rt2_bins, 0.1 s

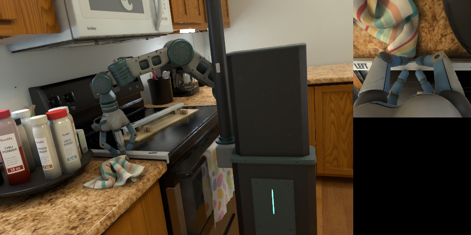R -201 536 950, 10 -1 -99, 74 67 7, 32, tips 0 -25 155, 25 0 155, 0 26 156, -26 0 156. Base. Camera -1050 -83 1297, 89 39 -24, 37 -92 -14

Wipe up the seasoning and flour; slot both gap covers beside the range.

0 128 129 127 128 128 128 227 128 128 128 128 128 128 128 128 128 128 128 128 128 128 128
